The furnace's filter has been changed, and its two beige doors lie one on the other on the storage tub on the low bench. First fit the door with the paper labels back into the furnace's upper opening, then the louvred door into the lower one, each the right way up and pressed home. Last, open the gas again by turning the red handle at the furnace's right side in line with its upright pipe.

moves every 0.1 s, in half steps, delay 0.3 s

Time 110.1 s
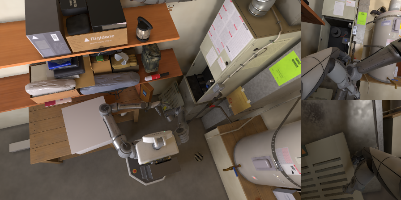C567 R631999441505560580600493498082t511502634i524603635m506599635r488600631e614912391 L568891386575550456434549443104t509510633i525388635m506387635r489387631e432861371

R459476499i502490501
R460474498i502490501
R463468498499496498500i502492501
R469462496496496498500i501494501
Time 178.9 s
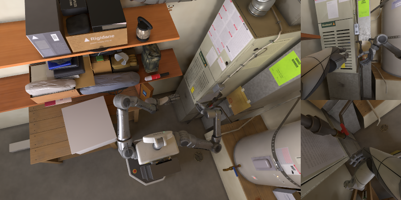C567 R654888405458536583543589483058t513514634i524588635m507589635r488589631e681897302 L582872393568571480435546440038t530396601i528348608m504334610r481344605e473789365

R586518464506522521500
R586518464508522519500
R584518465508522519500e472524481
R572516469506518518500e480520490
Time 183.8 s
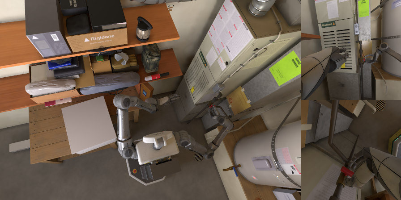C567 R694900401480515597504599485040t514522634i524578635m507578635r488579631e669911292 L582872393568571480435546440038t530396601i528348608m504334610r481344605e473789366

Ri500505501
R499496498
hold
Rt500501500i500499500
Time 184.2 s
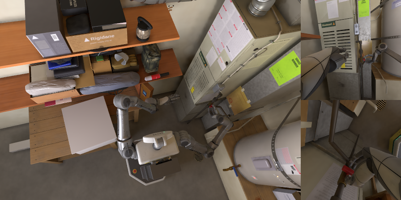C567 R693900403480516597504599485036t514525634i525577635m506578635r488578631e669912294 L582872393568571480435546440038t530396601i528348608m504334610r481344605e473789366

Rt501504500i500495500m500496500r500496500
Rt501505500m500495500r500495500
Ri500495500m500495500r500495500
Rt501503500i500495500m500495500r500495500
Rt500503500i500495500m500495500r500495500
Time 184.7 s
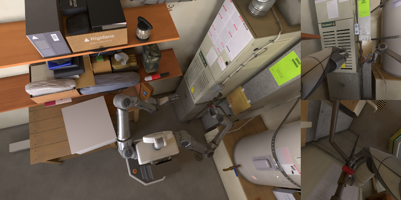C567 R693900403480516597504599485033t515526634i525575636m507576635r488576631e670911294 L582872393568571480435546440038t530396601i528348608m504334610r481344605e473789366

Rt500503500i500494500m500495500r500495500
Rt500503500i500499500m500495500r500498500
Rt501503501m500501500r500501500
Rt501503500i500501499
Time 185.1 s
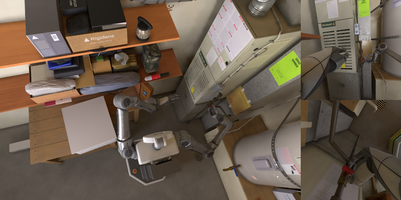C567 R693900403480516597504599485023t515530634i525570636m507570635r488570631e670911294 L582872393568571480435546440038t530396601i528348608m504334610r481344605e473789366

Rt501504500
Rt501505500
hold
Rt501504500m500499500
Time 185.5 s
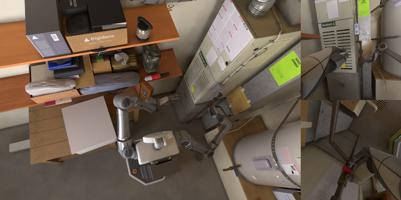C567 R693900403480516597504599485021t516533634i525570636m507571636r488571632e670911294 L582872393568571480435546440038t530396601i528348608m504334610r481344605e473789366

Rt501504500
Rt501511496i499494498m500496498r500498499
Rt503528487i498483494m499491496r500495499
Rt506542475i497475490m499486494r500493498
Rt506543474i497474489m499485494r500493498
R499498496503500490500t506542474r501493498
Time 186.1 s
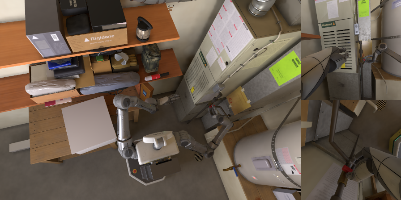C567 R693900403480515597504599485015t517539635i525571635m507571635r488571631e670911294 L582872393568571480435546440038t530396601i528348608m504334610r481344605e473789366

R499500496508500474500t506542474
R499500496510502464500t505542475
R499500496509502463500t505542475i497473489m500487495
R499500496509500463500t505542475e475520481
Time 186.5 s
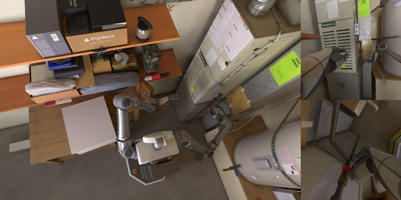C567 R693900404480515597505599485011t517541633i525569635m506569635r488570631e669912294 L582872393568571480435546440038t530396601i528348608m504334610r481344605e473789366

R499500496511500461500t505542475
R500500497511500461500t505542474
R502500496511500461500t505542474
R502500496512500460500t505542474
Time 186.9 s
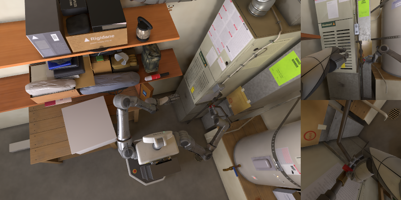C567 R693900404484513598532594493011t517541633i525570635m506568635r489567630e665915289 L582872393568571480435546440038t530396601i528348608m504334610r481344605e473789366

R502500496511500459500t505542474
R503500498509500460500t505542475i496472488
R503500498511502461500t505542475
R503502498512502460500t505542475
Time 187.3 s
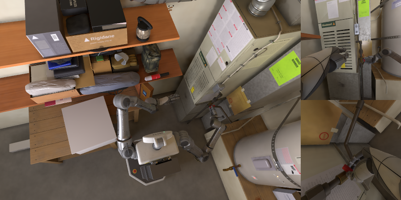C567 R692900403487509599556583500011t517541633i525570635m506568635r489567630e659919285 L582872393568571480435546440038t530396601i528348608m504334610r481344605e473789366

R502502496511500461500t505542475m501489495
R502502496511500461500t504542475i504471488r500497500
R503504498511502461500t504542475
R505502496511502461500t504542475
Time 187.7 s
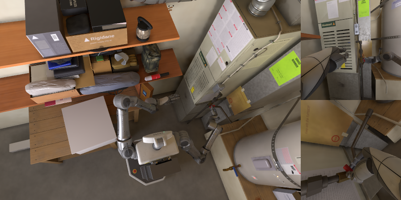C567 R693900404489504599577564506011t517541633i517570635m505567634r489564630e652923281 L582872393568571480435546440038t530396601i528348608m504334610r481344605e473789366

R505500496511500461500t504544474i494474489m499490496r500495498
R505498496512500460500t504544474i492476490m499491496r500493498
R505498496511502459500t504544474i494475489
R506500498511502461500t504544474i497473488
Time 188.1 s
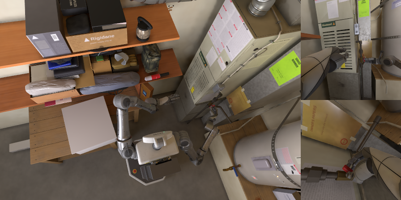C567 R693901403490500599591541510012t517539634i530569635m507567634r489565631e646926277 L582872393568571480435546440038t530396601i528348608m504334610r481344605e473789366

R506500498511502461500t504544474i498472488r500501500
R506500498512502460500t504544475r500503501e492506499
R506500498512502460500t504544475i499471488
R506498498512502460500t504544474i495474489m500492497r500496498
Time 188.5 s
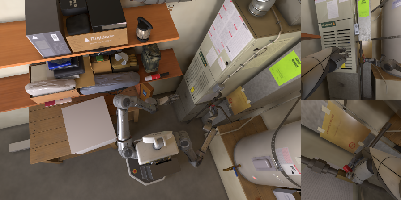C567 R693901403489496599598517512012t517540634i524571635m506566634r489561630e643926274 L582872393568571480435546440038t530396601i528348608m504334610r481344605e473789366

R506498498511502461500t504544474m500493497r500496499
R506498498508502471500t504544474i499472488e517490502
Rt503544474r500499500
Rt503544474r500503501
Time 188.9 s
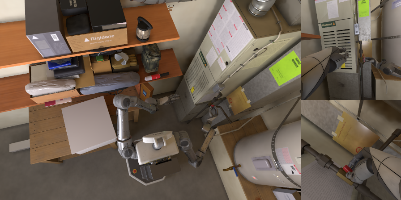C567 R693901403486490599598485512012t517539634i522570635m506566634r489563630e643925273 L582872393568571480435546440038t530396601i528348608m504334610r481344605e473789366

Rt503544474
Rt503544474r500502500
Rt503544474r500498499
Rt502544474r500496499
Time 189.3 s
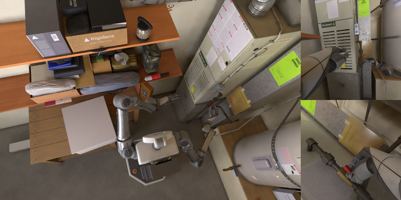C567 R692901403485489598596473511012t517539634i519570635m506566634r489562630e645924273 L582872393568571480435546440038t530396601i528348608m504334610r481344605e473789366

Rt502544474r500496499
Rt502544474i502472487r499500500
Rt502544474r500504501
R506496498t502544475i498474489r500502501
